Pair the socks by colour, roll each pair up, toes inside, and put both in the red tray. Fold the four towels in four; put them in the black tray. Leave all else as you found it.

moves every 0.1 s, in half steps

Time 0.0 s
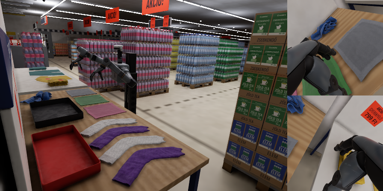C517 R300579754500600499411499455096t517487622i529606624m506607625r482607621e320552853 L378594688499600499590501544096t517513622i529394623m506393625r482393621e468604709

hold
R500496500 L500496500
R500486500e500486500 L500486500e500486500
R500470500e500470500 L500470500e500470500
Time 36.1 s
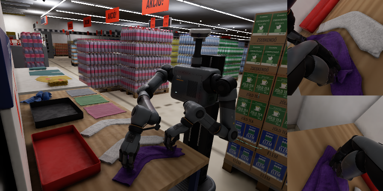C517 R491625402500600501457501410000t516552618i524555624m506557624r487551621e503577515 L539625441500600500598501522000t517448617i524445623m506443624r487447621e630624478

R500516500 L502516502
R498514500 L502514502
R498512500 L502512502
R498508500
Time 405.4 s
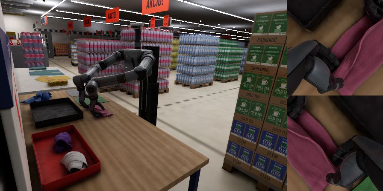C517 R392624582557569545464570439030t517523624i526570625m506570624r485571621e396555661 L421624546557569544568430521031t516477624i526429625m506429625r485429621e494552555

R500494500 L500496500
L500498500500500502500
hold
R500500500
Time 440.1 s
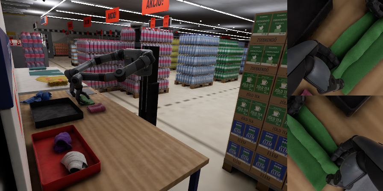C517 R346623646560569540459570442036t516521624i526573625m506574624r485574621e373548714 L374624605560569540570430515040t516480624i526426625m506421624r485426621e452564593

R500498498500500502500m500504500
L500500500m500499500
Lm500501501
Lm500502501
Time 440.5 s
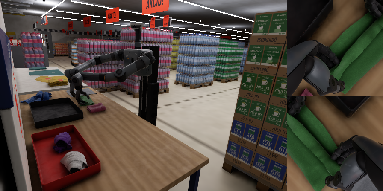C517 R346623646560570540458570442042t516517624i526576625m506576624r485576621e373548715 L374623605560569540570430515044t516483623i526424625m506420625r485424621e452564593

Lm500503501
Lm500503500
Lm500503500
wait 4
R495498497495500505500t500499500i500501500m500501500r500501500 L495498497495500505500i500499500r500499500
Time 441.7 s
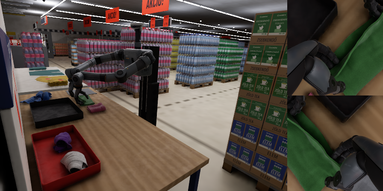C517 R343623643553577536452562437046t516516624i526578625m506578625r485578621e373547717 L371623603553577535577439519046t516485623i526422625m506422625r485422621e454565591

R489496494491500514500t501498500i500502500m500502500r500502500 L489496494491500514500i500498500m500498499r500498500e514506482
R489494494489500514500 L489494494491500514500
R489490494489500514500t500498500i500501500r500502500 L491492494491500514500t501501500i500499500m500498500r500499500
R491488492491500514500i500501500m500501500r500501500 L491488494491500514500r500499500
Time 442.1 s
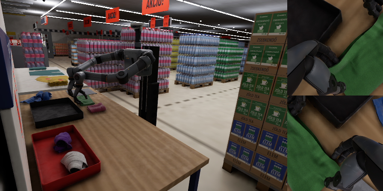C517 R340621642544585529446551433049t517514624i527579625m506580625r484580621e373546721 L368622601544585529583449524049t517486623i527420625m506420624r484420621e458567588

R491486494491502514500t500498500i500502500m500501500r500502500 L491486494491500514500t500502500i500499500r500498500
R495484495489500516500t500499500r500501500 L493484494490500516500i500499500m500499500r500499500
R496482497489500516500i500501500 L496482497489500516500t500501500
R500480500491500514500 L500480500489500516500
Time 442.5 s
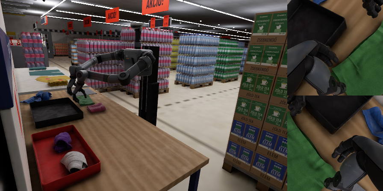C517 R339618640533592522441539430052t517513624i527581625m506581625r484581621e374544727 L366618600533592522588461527052t517487623i527420625m506419625r484419621e462569585

R504480503491500514500 L504480503491500514500
R507478506490500516500 L507478506491500514500
R511474508489500516500 L511474506491500514500
R514472509489500514500 L514470509491500514500
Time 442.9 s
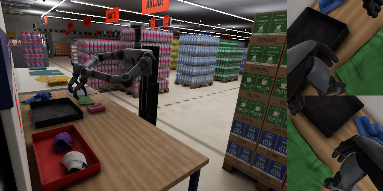C517 R340613641522596515437526427052t517513624i527581625m506581625r484581621e376541735 L368613601522596515592474530052t517487623i527420625m506419625r484419621e467572581

R516472510491500512500e511476537 L516472511491500514500
R511482506494500507500 L511482506494500509500
hold
hold
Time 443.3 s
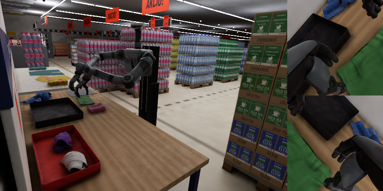C517 R342610642517598511436520426052t517513624i527581625m506581625r484581621e377538740 L369610602517598512593480531052t517487623i527420625m506419625r484419621e471573579

hold
hold
hold
R502498500
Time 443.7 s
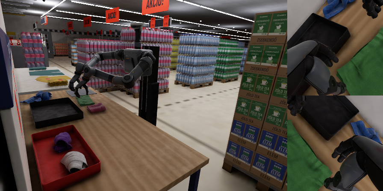C517 R342610642518598511436520426052t517513624i527581625m506581625r484581621e377538739 L369610602517598512593480531052t517487623i527420625m506419625r484419621e471573579

R502498500 L500498500
hold
hold
hold
R504500503499486504500 L516492483498512502500
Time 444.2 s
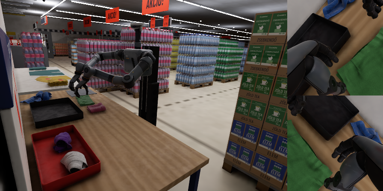C517 R342610642518598511436520426052t517513624i527581625m506581625r484581621e377538740 L369610602517598512593480531052t517487623i527420625m506419625r484419621e470573579

R507500504496472507500 L532484466495522503500
R510500502496468507500 L538482457495526505500e543490458
R510500502497468505500 L537484459497528505500
R507502504495470505500 L537486461497528505500
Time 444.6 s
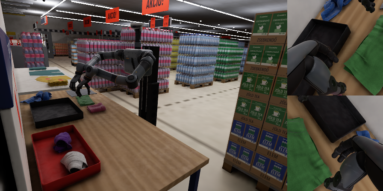C517 R343610643510599512453516413052t517513624i527581625m506581625r484581621e378537742 L377606594515599505598484513052t517487623i527420625m506419625r484419621e479571571

R507504504495470505500i500499500r500499500 L536486463497526505500
R507504504495470505500 L536488463497526505500
R509504504495470503500 L537488461499528506500
R509504504495470503500 L539492461501528506500
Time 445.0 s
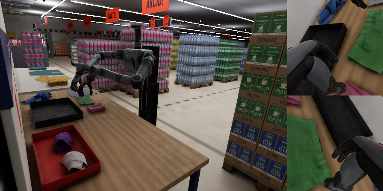C517 R345611644504599510474511404051t517513624i527580625m506581625r484580621e379536743 L384604585511599500599489493052t517487623i527420625m506419625r484419621e490570565

R507506504495472503500t500501500 L536492463501526506500
R505506505496472501500m500499500 L536494465501526506500
R505506505496472499500 L536496465501528506500i500499500
R507506504496474499500 L536500466503528507500
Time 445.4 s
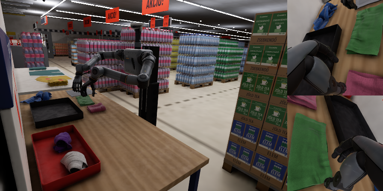C517 R346612645500600507495507400050t517513624i527580625m506580625r484580621e379536744 L392602577505600498596494472052t517487623i527419625m506419625r484419621e500567561

R507508504496474501500 L536500465505526507500t500501500r500499500
R507508504496474501500 L538500465505526507500
R507510504496474499500 L539502467505528507500
R507512504496474497500e496504491 L537502469505528507500
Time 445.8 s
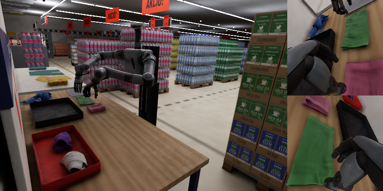C517 R347614645499600504515504401050t517513624i527580625m506580625r484580621e379538743 L400602570499600501588501453053t517488623i527419625m506419625r484418621e509565559

R507514504498474498500 L537502469505528507500m500499500
R505516503498476500500 L539502469505528507500
R505518503496476499500 L539504471507528507500t500501500i500499500r500499500
R507518504498476500500 L539506471507528507500
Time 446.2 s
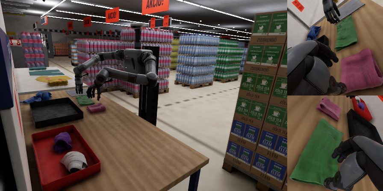C517 R349618646499600501533501406050t517513624i527580625m506580625r484580621e378540741 L408603563493600505576508435053t517488623i527419625m506418625r484418621e515564558

R507518504498476500500 L539508471509528508500m500499500
R507518504498478500500 L538508473509528506500
R505518503498480500500 L535508477507526506500
R504512501498486498500 L521506486505516503500
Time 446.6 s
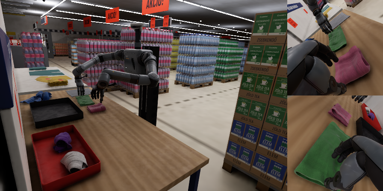C517 R350622647499600500549500413050t517513624i527580625m506580625r484580621e378544739 L416605558490599513560516422055t517489623i527418625m506417625r484417621e517564559

R502504500500496498500 L507502495502506500500
hold
hold
hold
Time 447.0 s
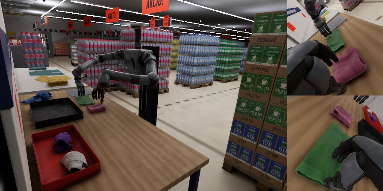C517 R351622647500600500551500414050t517513624i527580625m506580625r484580621e377544738 L417605557490598514558517420055t517489623i527418625m506417625r484417621e517564559

hold
R498500500
hold
hold
R500500500
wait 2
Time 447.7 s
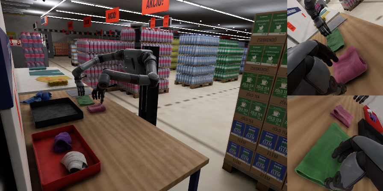C517 R350622647500600500550500414050t517513624i527580625m506580625r484580621e377544738 L417605557490599514558517420055t517489623i527418625m506417625r484417621e517564559

R502506498
R503512496
R503514496
R502514498
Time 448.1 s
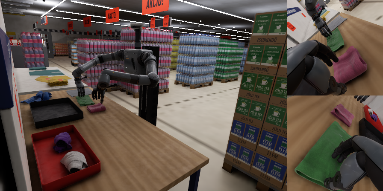C517 R351625646500600500550500414050t517513624i527580625m506580625r484580621e377546737 L417605557490599514558517420055t517489623i527418625m506417625r484417621e517564559

R502514498
R500514500
R500514500
R500514500
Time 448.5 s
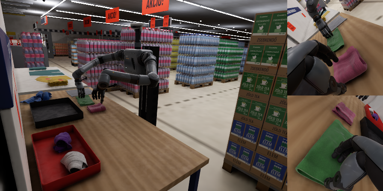C517 R351628646500600500551500414050t517513624i527580625m506580625r484580621e377547736 L417605557490599514558517420055t517489623i527418625m506417625r484417621e517564559

R500514500
R500512500
hold
hold
R500502502
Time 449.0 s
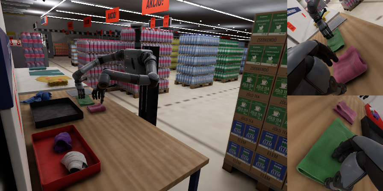C517 R351630646500600500550500414050t517513624i527580625m506580624r484580621e378548736 L417605557490599514558517420055t517489623i527418625m506417625r484417621e517564559

Rm500501500
Rt500503500i500497500m500498500r500497500
Rt500505500r501494500
Rt501511499i500494500m500497500
R500502500t501517497i499491499m500495499r500495500
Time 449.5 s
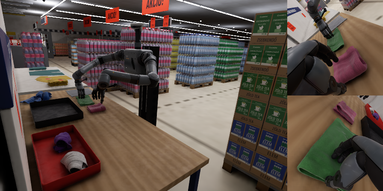C517 R351630646500600500550500414041t517520623i526577625m506578624r485575621e378548736 L417605557490599514558517420055t517489623i527418625m506417625r484417621e517564559

Ri499491498m500495499r500496500
Rt501511498i499492499m500494499r500495500
Ri500494499m500495500r500495500
Rt500504500i500495500m500495500r500496500
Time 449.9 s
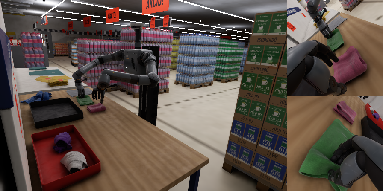C517 R351630646500600500550500414020t518533621i525568623m506571623r485570621e378549736 L417605557490599514558517420055t517489623i527418625m506417625r484417621e517564559

Rt500504500i500496500m500496500r500496500
Rt500504500i500495500m500496500r500496500
Rt500504499m500496500r500496500
Rt500505499i500495499m500495500r500496500
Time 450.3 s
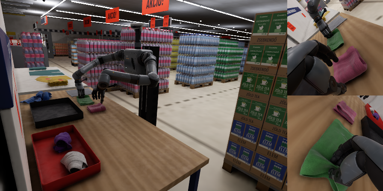C517 R351630646500600500550500414013t518536621i525564624m506567623r486565621e378549736 L417605557490599514558517420055t517489623i527418625m506417625r484417621e517564559

Rt500505499i500495499r500496500
Rt500505499i500495499m500496500
Rt500506499i500495499m500496500r500497500
Ri500495499m500496499
Rt500506498i500494499m500496499r500497500
Rt501507498m500496499
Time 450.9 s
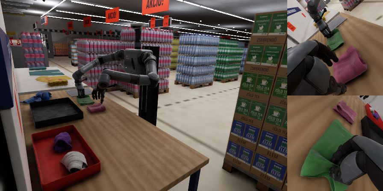C517 R351630646500600500550500414007t518539621i525561624m506563624r486560621e378548736 L417605557490599514558517420055t517489623i527418625m506417625r484417621e517564559

Ri499494498r500498500
Rm500496499
Rt501507498i499493498r500498500
Rm500496499
hold
Rt501508497m500495499
hold
Rr500499500
Ri499493498
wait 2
R500490500502500502500t501509497
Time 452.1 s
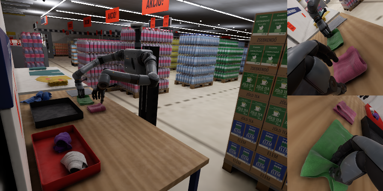C517 R351630646500600500550500414006t518538621i525560624m506562624r487557621e378548736 L417605557490599514558517420055t517489623i527418625m506417625r484417621e517564559

R502478498505500503500
R503472495507500504500
R504472493507500506500i499493498m500496498
R504472491509500506500e493478493
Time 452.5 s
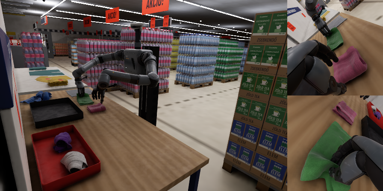C517 R351624645497600504550505414006t518538621i525560624m506561624r487557621e377545736 L417605557490599514558517420055t517489623i527418625m506417625r484417621e517564559

R506474491511500506500r500499500e492480488
R506474489513500507500e494482491
R509476488513500507500m500496499e491484484
R510474482514500509500
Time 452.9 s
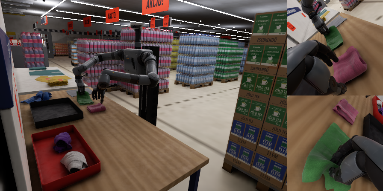C517 R353619643492599513550516415005t518538622i525560624m506561624r487556621e375541733 L417605557490599514558517420055t517489623i527418625m506417625r484417621e517564559

R513474478518500510500
R515476477520500510500t501510497i499493498
R515480477520498512500
R513486476520498512500
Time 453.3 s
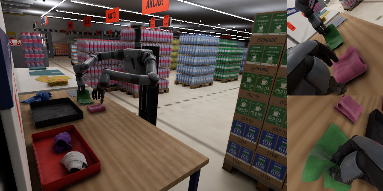C517 R355613639484595527548532418005t518538622i525559624m506560624r487556621e373539726 L417605557490599514558517420055t517489623i527418625m506417625r484417621e517564559

R513492476518500510500t501511497m500496499r500499500
R513496476516500510500
R515500479516500510500i499493497m500495498
R515502479514500509500t501512496i499492498r500499500
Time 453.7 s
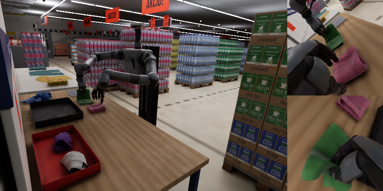C517 R358612634477589540545546424005t518538623i525559624m506560625r487555621e372539717 L417605557490599514558517420055t517489623i527418625m506417625r484417621e517564559

R515504477514500509500m500495498
R513504476514500509500
R513504476514500509500i499492497m500495498r500499500
R513506476512500509500t501513495m500495498
